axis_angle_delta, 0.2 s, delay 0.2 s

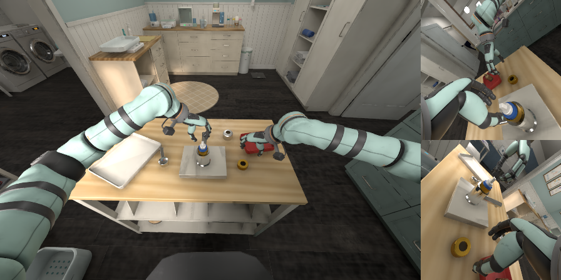R 506 -171 910, 7 -6 -100, 61 79 0, 57, tips 12 4 105, 18 74 105, 3 74 106. L 514 29 978, 0 -4 -100, -35 94 -4, 27, tips 13 -20 104, 19 -61 105, 3 -58 105. Camera 154 -2 1353, 68 -1 -73, -1 -100 0

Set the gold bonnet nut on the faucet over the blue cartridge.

right position: -0.2 1.9 -2.4; rotation: 0.66 0.74 -0.09 5.4; gripper: 5.8; thumb: 0.0 -0.1 0.0; index: 0.0 -0.1 0.0; middle: 0.0 -0.1 0.0
left position: -0.5 7.6 1.7; rotation: 0.43 -0.75 0.50 9.7; gripper: 4.0; thumb: 0.0 0.6 0.0; index: -0.1 -0.4 0.0; middle: 0.0 -0.5 0.0
